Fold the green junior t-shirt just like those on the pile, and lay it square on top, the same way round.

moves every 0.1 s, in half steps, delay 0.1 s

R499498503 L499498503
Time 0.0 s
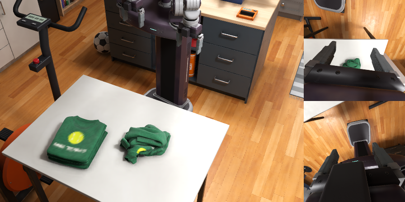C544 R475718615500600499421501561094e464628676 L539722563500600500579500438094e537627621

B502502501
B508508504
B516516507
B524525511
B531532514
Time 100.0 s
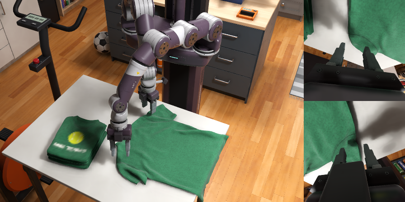C544 R494785528500600500433500574050e489661548 L463779457499594466600500496049e502679512

hold
R500500500
L501498502
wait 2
L500500500
R500502500
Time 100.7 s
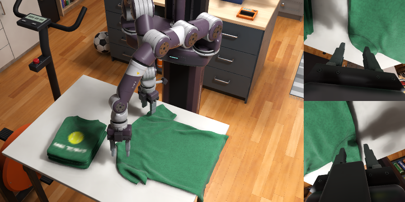C544 R493786528500600500433500574050e489662548 L463779457499594466600500496049e502679512

L501502502
R501502502 L501502502
R501502502 L500502500
R501504502 L500502500
L501502502
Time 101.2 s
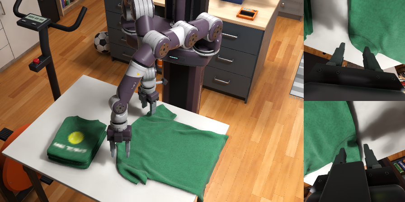C544 R493786528500600500433500574050e489662547 L462780457499594466600500496049e502681512

hold
L501498502
hold
hold
R501508502
R501524502
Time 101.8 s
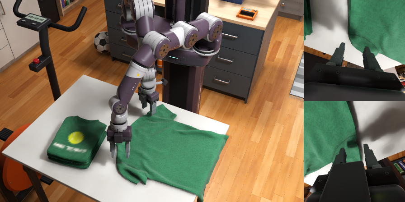C544 R493787528500600500433500574050e489663547 L463781456499594466600500496049e502681512

R501534502
R503528501
hold
R503502501
R501504502
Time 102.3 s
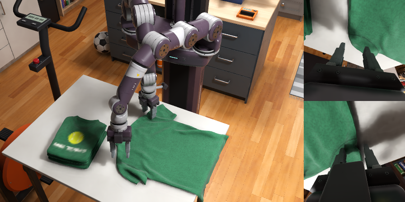C544 R494793528500600500433500574050e490668545 L462781456499594466600500496049e502681512

hold
R499504503
hold
R501502502
R501502502
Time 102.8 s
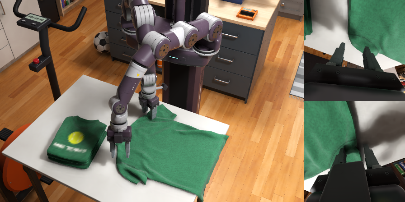C544 R494794528500600500433500574050e490670545 L462781456499594466600500496049e502681512

R501502502
R501502502
R501502502
hold
hold
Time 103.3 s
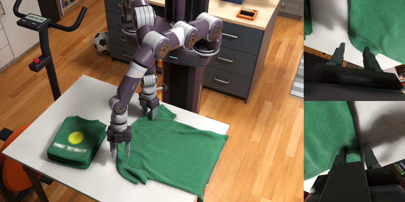C544 R494795528500600500433500574050e490670544 L462781456499594466600500496049e502681512

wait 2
R501500502
R501502502
R499502503
R499502503
R501504502
hold
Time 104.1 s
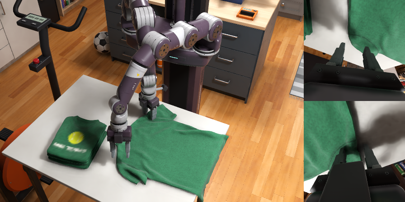C544 R494796528500600500433500574050e490671544 L462781456499594466600500496049e502681512

hold
hold
hold
R501502502
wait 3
R499502503
hold
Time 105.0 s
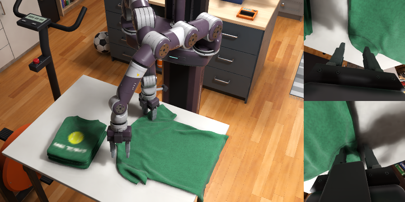C544 R494797528500600500433500574050e490672544 L462781457499594466600500496049e502681512

hold
R501502502500498500460
R501502502500498500460
R499502503503500501462
hold
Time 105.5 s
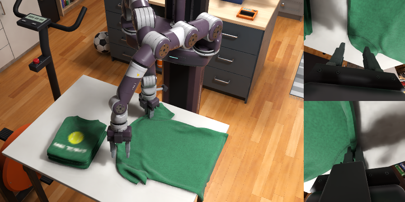C544 R494797528500600499432501574003e490672544 L463781456499594466600500496049e502681512

hold
R499502503500500500500
hold
hold
hold
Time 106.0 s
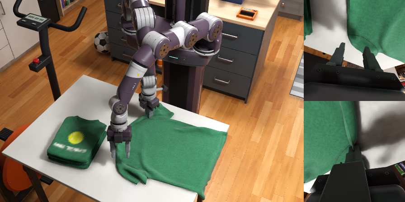C544 R494797528500600500433500574003e490672544 L463781457499594466600500496049e502681512

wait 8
R500502504498500497500
R500500504496500493500
R497496504492500490500 L501500502
R497494504490500485500
R499492503488500482500 L501502502
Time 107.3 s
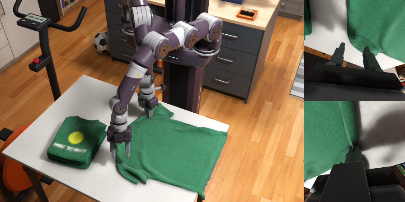C544 R494796528506600496433507574003e487672547 L463781456499594466600500496049e502681512

R502492503487500480500 L499504503
R500494504487500480500 L501506502
R498494505488500482500e472516548 L501508502
R499496507489500481500e474504519 L502514503500498500500
R501496506488500479500e475504505 L500522504
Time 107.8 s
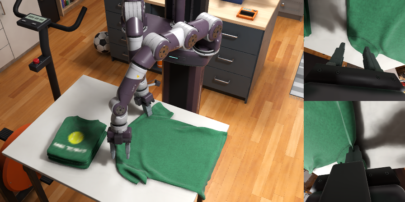C544 R493794528524596485436527572003e478676566 L462783456499594466600500496049e502683512

R499496503488500482500e475502500 L496534505500498500500
R499496503489500483500e477502496 L494542506
R499496503490500487500 L497538506500498500500
R501498502492500490500e486504499 L498528505
R501498502 L498514505
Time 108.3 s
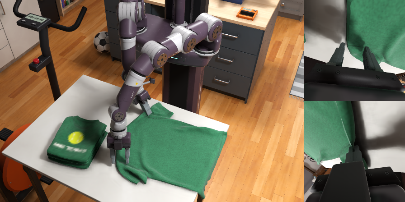C544 R493794528538589476441543568003e473677566 L461793457500594466600499498049e500692512

L499504503498500501500
hold
hold
R501498502499500498500
hold
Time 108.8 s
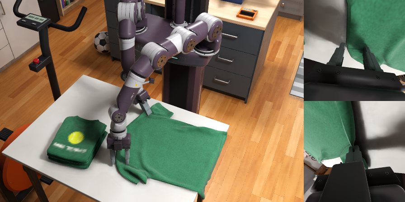C544 R493794528539589475442545568003e472677566 L461794458500594466600500499049e500694512

hold
L503500501
L502502499
L502504499
L500502500
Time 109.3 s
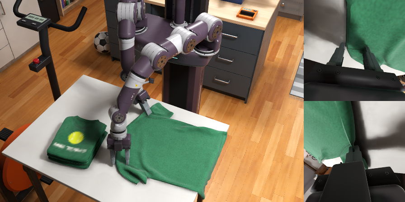C544 R493794528539588475442545568003e472677566 L461795457500594466600500499049e500694512

L500502500
L500502500
L503502501
L503502501
hold
hold
